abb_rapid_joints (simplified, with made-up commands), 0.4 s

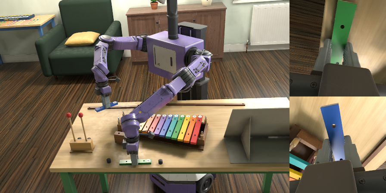R joints 105 15 73 75 -42 -98 94, 556 -34 130, -1 0 -100, -13 -99 0, 25. L joints 99 27 44 45 -29 -81 -11, 656 339 18, -1 0 -100, -67 -74 0, 25. Torso joints 657. Base. Camera 1221 1204 913, -53 -70 -48, -77 64 -8
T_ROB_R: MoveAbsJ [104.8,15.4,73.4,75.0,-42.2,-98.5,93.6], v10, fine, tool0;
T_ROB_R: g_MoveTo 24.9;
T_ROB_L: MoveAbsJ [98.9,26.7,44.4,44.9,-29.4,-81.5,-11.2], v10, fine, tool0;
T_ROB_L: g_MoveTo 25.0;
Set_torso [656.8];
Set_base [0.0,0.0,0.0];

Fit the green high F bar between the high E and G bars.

T_ROB_R: MoveAbsJ [103.7,0.1,81.4,65.9,-39.7,-106.6,72.4], v300, fine, tool0;
T_ROB_R: g_MoveTo 16.9;
T_ROB_L: MoveAbsJ [98.8,26.6,44.5,44.7,-29.4,-81.5,-11.3], v10, fine, tool0;
T_ROB_L: g_MoveTo 17.0;
